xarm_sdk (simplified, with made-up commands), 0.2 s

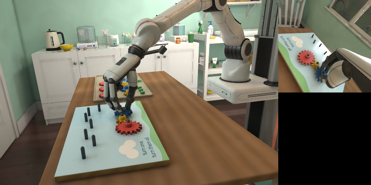R 757 359 56, -1 -1 -100, 94 35 -1, 13, tips 21 49 176, 34 83 178, 9 83 178, -14 61 79, -31 59 72. Base. Camera 813 1089 348, -15 -94 -31, -98 18 -5
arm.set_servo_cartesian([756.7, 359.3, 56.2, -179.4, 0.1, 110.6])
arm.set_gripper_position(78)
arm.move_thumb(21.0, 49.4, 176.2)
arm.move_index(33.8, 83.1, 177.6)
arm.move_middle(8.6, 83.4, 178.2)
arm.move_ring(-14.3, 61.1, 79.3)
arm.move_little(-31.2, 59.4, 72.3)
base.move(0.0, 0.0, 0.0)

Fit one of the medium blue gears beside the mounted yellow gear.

arm.set_servo_cartesian([757.0, 359.4, 50.3, -179.6, 0.1, 110.5])
arm.set_gripper_position(3)
arm.move_thumb(20.9, 63.6, 172.2)
arm.move_index(32.6, 77.4, 175.4)
arm.move_middle(8.9, 75.7, 174.9)
arm.move_ring(-14.5, 61.6, 79.0)
arm.move_little(-30.6, 59.4, 72.3)
